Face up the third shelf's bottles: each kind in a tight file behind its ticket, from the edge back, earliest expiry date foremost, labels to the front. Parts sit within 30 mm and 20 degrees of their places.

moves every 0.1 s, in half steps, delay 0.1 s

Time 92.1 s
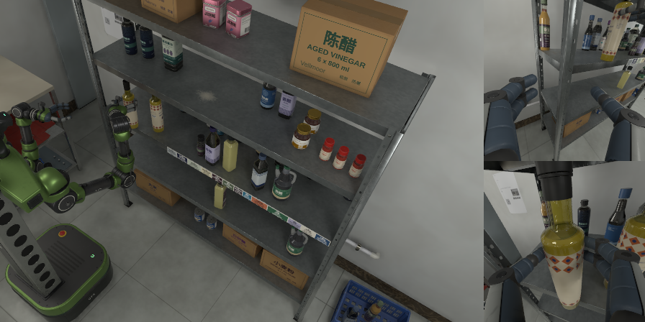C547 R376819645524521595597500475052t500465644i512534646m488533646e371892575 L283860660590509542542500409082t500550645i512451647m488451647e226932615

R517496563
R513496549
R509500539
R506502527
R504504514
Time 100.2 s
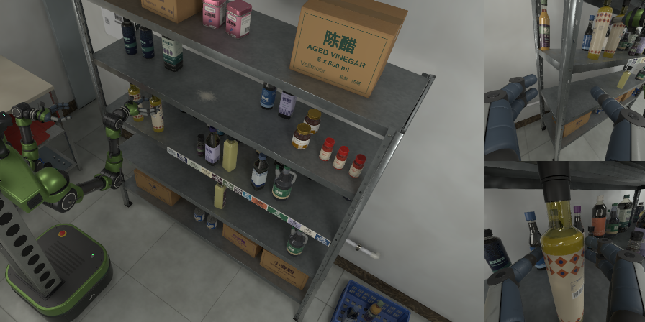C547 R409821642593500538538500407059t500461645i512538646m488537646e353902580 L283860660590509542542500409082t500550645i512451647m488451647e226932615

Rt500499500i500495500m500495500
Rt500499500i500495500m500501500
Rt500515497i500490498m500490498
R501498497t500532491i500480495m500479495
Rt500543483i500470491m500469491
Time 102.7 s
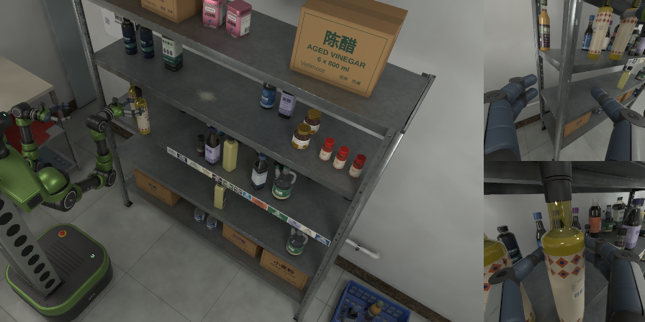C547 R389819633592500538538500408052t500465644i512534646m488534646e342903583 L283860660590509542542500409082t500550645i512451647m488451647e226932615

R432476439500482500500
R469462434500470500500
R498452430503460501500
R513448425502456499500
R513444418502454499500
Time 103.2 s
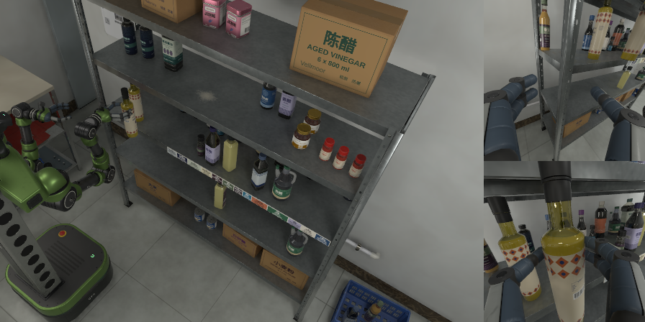C547 R378813621584500554554501416052t500465644i512534646m488534646e341899586 L283860660590509542542500409082t500550645i512451647m488451646e226932615

R505442409499452498500
R497442400499452498500
R492444393499452498500
R490446392499452498500
R485448396497452499500
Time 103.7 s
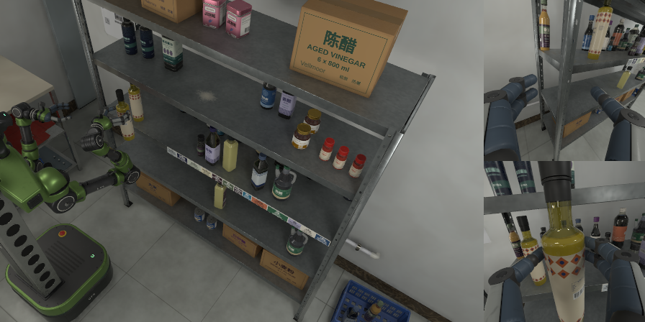C547 R378802603561499579579500439052t500465644i512534646m488534646e378882575 L283860660590509542542500409082t500550645i512451647m488451647e226932615

R477448403498450501500
R461448418498450501500
R443446434500450500500
R428444451500452500500
R419442464501452502500
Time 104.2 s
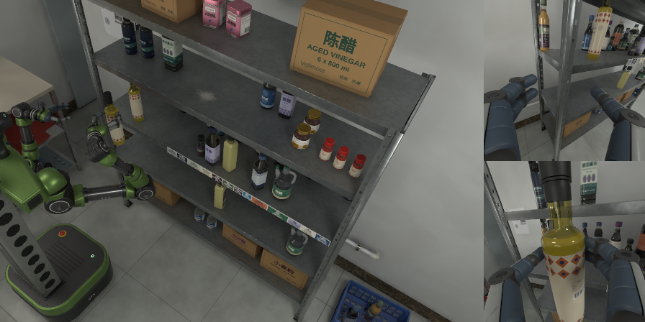C547 R370792585529499596596499471052t500465644i512534646m488534646e406869542 L283859659590509542542500409082t500550645i512451647m488451647e226932615

R414442470501452502500
R414444470501450502500
R414444470500450500500
R416444469500450500500
R417444471500452500500
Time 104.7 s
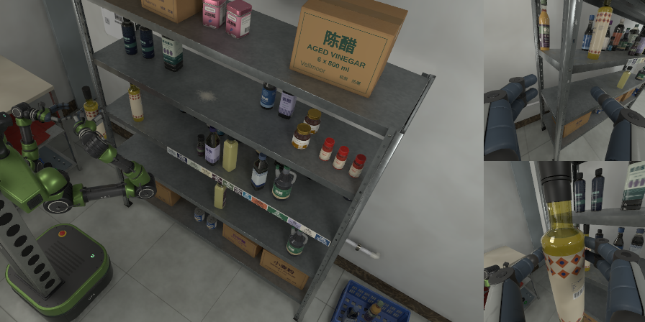C547 R351781579494500600600499506052t500465644i512534646m488534646e410858535 L283860660590509542542500409082t500550645i512451647m488451646e226932615

R417444471501452502500
R417444471501452502500
R418446470501452502500
R420446468500452500500
R423446466500452500500
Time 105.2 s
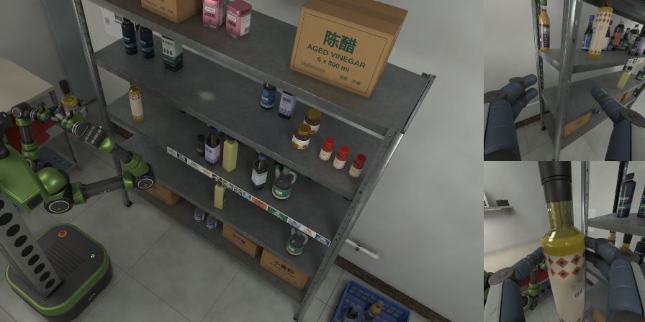C547 R333770573460499592592500540052t500465644i512534646m488534646e408847541 L283860660590509542542500409082t500550645i512451647m488451647e226932615

R430446462500452500500
R438446457501452502500
R446448454501454502500
R455450456501458502500
R464460463502466499500
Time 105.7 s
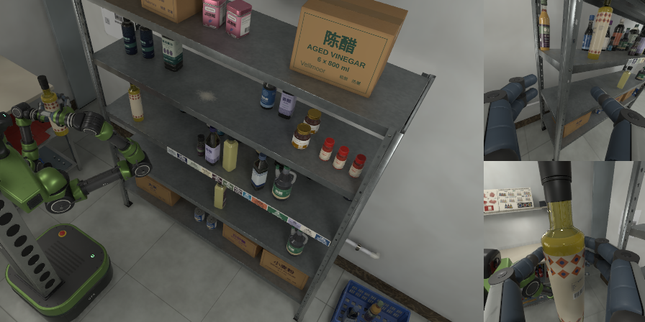C547 R318759564431499572572500569052t500465644i512534646m488534646e402838552 L283860660590509542542500409082t500550645i512451647m488451647e226932615

R475472473502476499500
R486484483500486500500
hold
R497494495
hold
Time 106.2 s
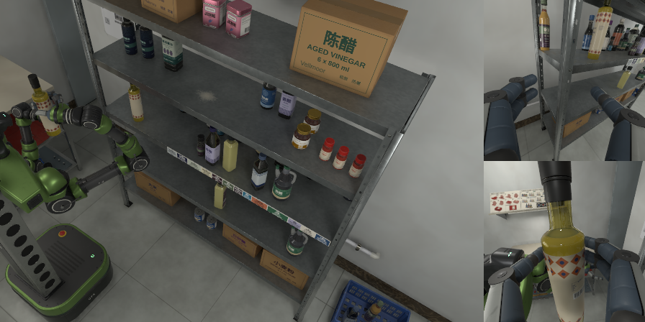C547 R314755560421500562562500579052t500465644i512534646m488534646e399833557 L283860660590509542542500409082t500550645i512451647m488451647e226932615

hold
hold
hold
R496498498
hold
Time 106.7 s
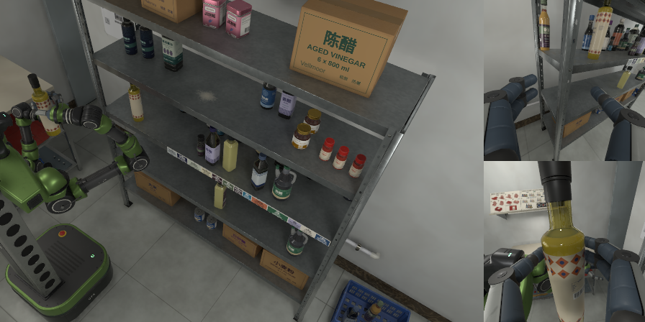C547 R314755560421500562562500579052t500465644i512534646m488534646e399833557 L283860660590509542542500409082t500550645i512451647m488451646e226932615

hold
hold
hold
R504510500
R516528502502504499500
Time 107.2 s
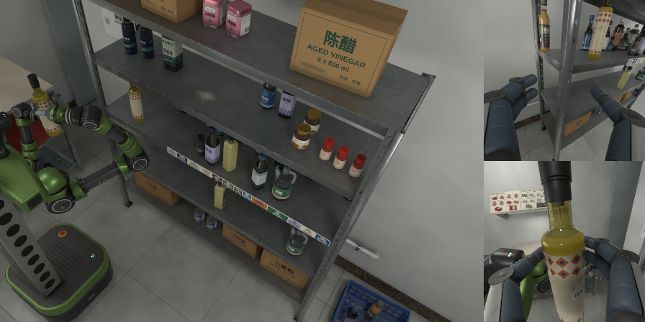C547 R314755560422500562562500578052t500465644i512534646m488534646e399833557 L283860660590509542542500409082t500550645i512451647m488451647e226932615

R530560506502508499500
R545584511500512500500
R556606513500514500500t500539485i500467489m500467489
R561614513500516500500
R562620515500518500500
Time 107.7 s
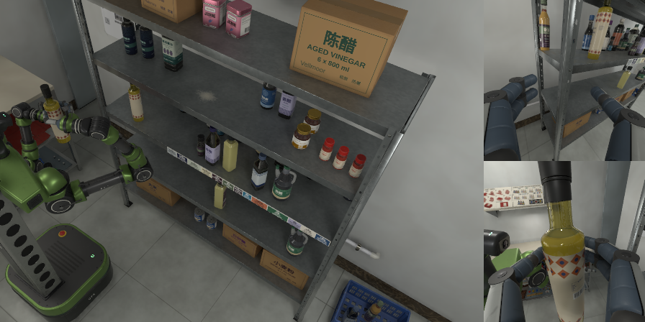C547 R322771562426499567567500574052t500465644i512534646m488534646e403848553 L283860660590509542542500409082t500550645i512451647m488451647e226932615

R561620513499518498500
R560620516499518498500
R560618516499518498500
R557620518500522500500
R554620520500526500500
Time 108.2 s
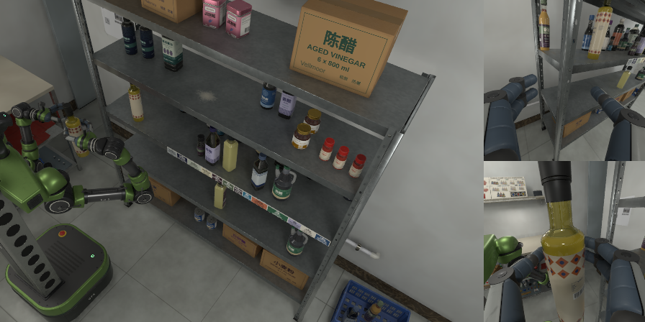C547 R336797566436499577577500564052t500465644i512534646m488534646e403878542 L283860660590509542542500409082t500550645i512451647m488451647e226932615

R550622522499530498500
R549622523499532498500
R547622524499534498500
R547622524499536498500
R548622526499536498500
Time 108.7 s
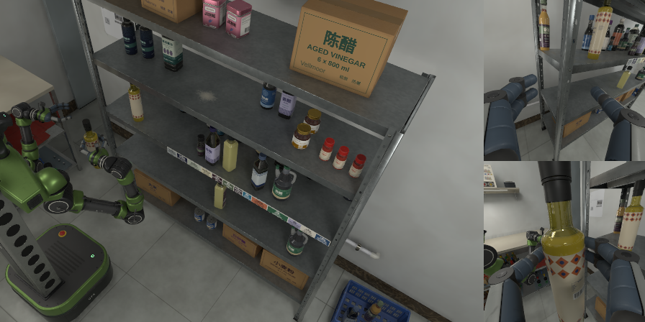C547 R349827573457499590590500543052t500465644i512534646m488534646e387913529 L283860660590509542542500409082t500550645i512451647m488451647e226932615

R548620531499534498500
R552618536499534498500
R552614540499534498500
R553614542499534498500
R553614542500534500500
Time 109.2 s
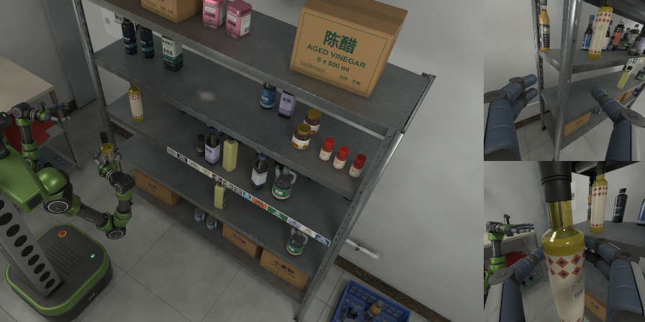C547 R360850580479499598598499521052t500465644i512534646m488534646e366931522 L283860660590509542542500409082t500550645i512451647m488451646e226932615

R552612543498534501500
R550610548498534501500
R545606559499538498500
R540602569500540500500
R533596581500544500500
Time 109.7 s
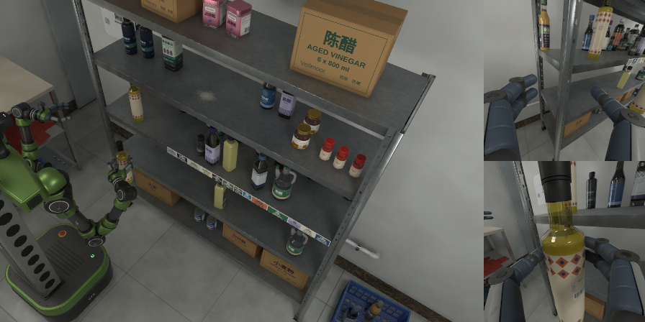C547 R372875591505499600600500495052t500465644i512534646m488534646e339942515 L283860660590509542542500409082t500550645i512451647m488451647e226932615

R531592587500546500500
R535590587499548498500
R543586584499548498500
R553580575502546499500
R559572565502544499500
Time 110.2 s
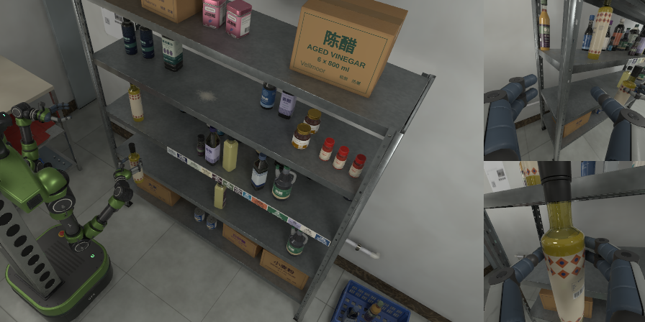C547 R381896609538501593593500462052t500465644i512534646m488534646e320944508 L283860660590509542542500409082t500550645i512451647m488451647e226932615

R553556549502536499500
R539536534502526499500
R522514519
hold
hold
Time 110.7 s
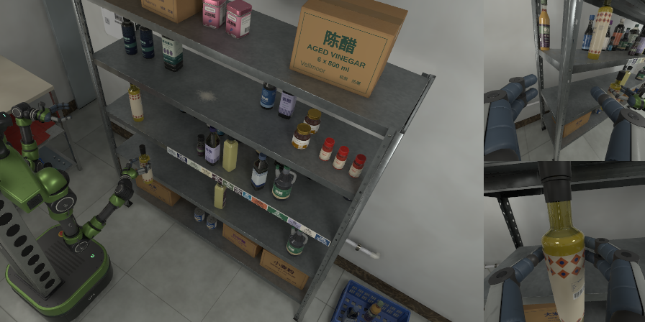C547 R390908618556500583583499444052t500465644i512534646m488534646e318944507 L283860660590509542542500409082t500550645i512451647m488451646e226932615

hold
hold
hold
hold
R501494497
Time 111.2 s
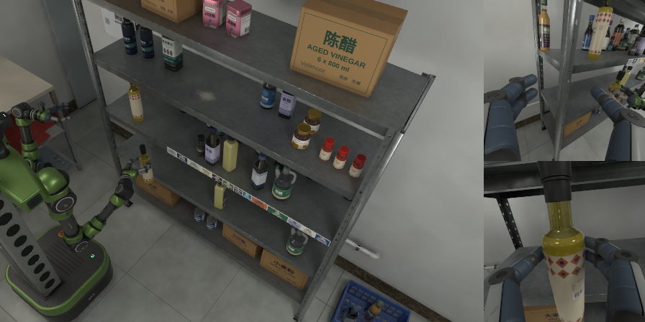C547 R390907618556500583583499444052t500465644i512534646m488534646e318944507 L283860660590509542542500409082t500550645i512451647m488451646e226932615

R502492499
hold
hold
hold
R507494510
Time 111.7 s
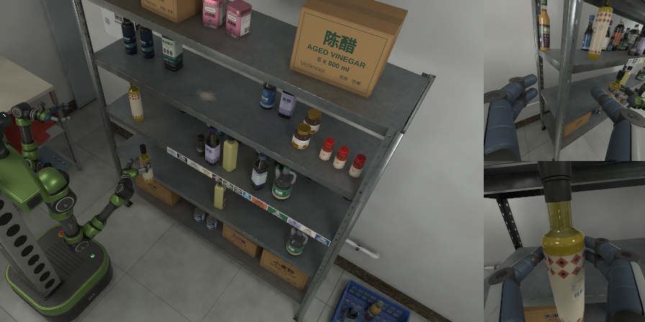C547 R391907618556500583583500444052t500465644i512534646m488534646e319944507 L283860660590509542542500409082t500550645i512451647m488451646e226932615

R517494522500502500500
R533496548
R545496566
R551496574
R550494573
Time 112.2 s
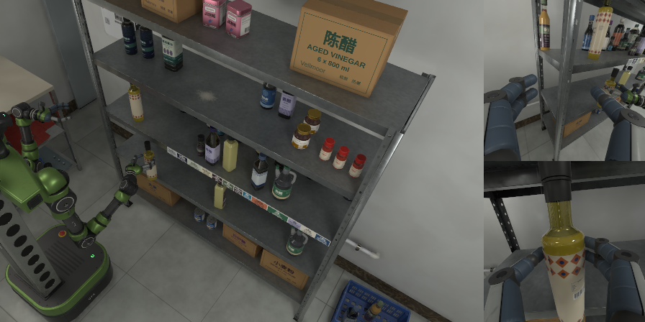C547 R396907627557500582582500443052t500465644i512534646m488534646e324944513 L283860660590509542542500409082t500550645i512451647m488451647e226932615

R543494563
R538496554
R530498543
R525500534
R515502523
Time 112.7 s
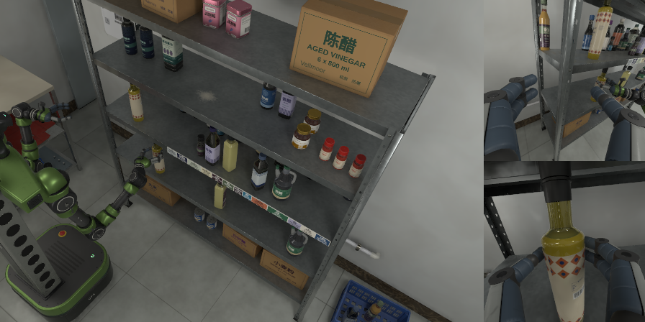C547 R405907640557500582582500443052t500465644i512534646m488534646e334942524 L283860660590509542542500409082t500550645i512451647m488451647e226932615

R510502515t500538486i500467488
R503504505
hold
R499498498
R499498498t500530491i500475493m500474493
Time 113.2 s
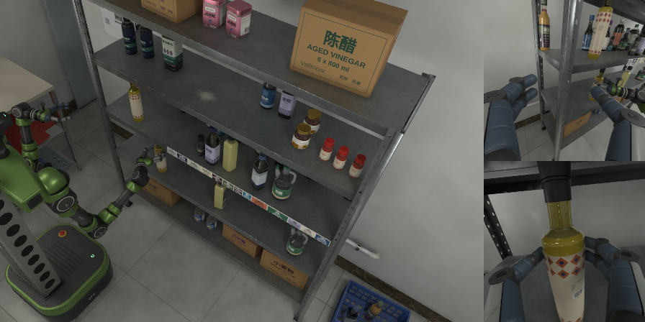C547 R407909642557500582582500443052t500465644i512533646m488534646e336941527 L283860660590509542542500409082t500550645i512451647m488451646e226932615

Rt500511499i500491499m500491499
Rt500499500i500501500m500501500
Rt500498500i500502500m500502500
Rt500497500i500503500m500503500
Rt500497500i500503500m500504500
